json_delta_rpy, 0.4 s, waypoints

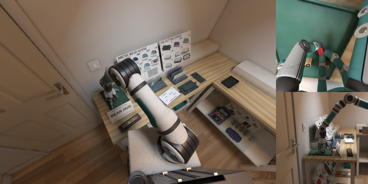R 544 353 850, 0 0 -100, 26 97 0, 18, tips 0 -17 147, 105 -34 136, 8 11 145, -11 17 148, -103 -33 137. Base. Camera 14 180 1703, 56 -8 -83, -13 -99 0

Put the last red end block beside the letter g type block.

{"arm": {"position": {"x": -0.6, "y": -0.1, "z": 30.6}, "grip": 0.02, "thumb": {"thumb_x": 0.0, "thumb_y": 5.4, "thumb_z": -2.4}, "index": {"index_x": -5.3, "index_y": 2.2, "index_z": 4.0}, "middle": {"middle_x": -0.1, "middle_y": -0.3, "middle_z": 0.0}, "ring": {"ring_x": 3.0, "ring_y": -7.1, "ring_z": -3.0}, "little": {"little_x": 2.5, "little_y": 0.8, "little_z": 1.0}}, "base": {"forward": 0.2, "left": -0.2, "turn_left": 0.0}}
